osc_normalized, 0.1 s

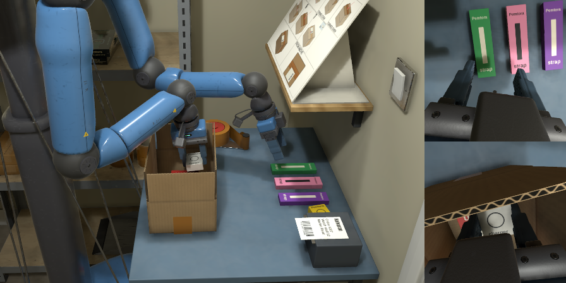R 305 1 107, 14 10 -99, 99 -3 14, 46. L 563 68 95, 39 -7 -92, -28 -96 -4, 62. Base. Camera 311 -1073 834, 4 85 -53, 100 -4 1

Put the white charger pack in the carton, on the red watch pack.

[-0.002, 0.001, -0.027, 0.000, 0.000, 0.000, 0.23, 0.040, 0.014, -0.052, -0.007, -0.008, 0.061, -0.32, 0.000, 0.000, 0.000]
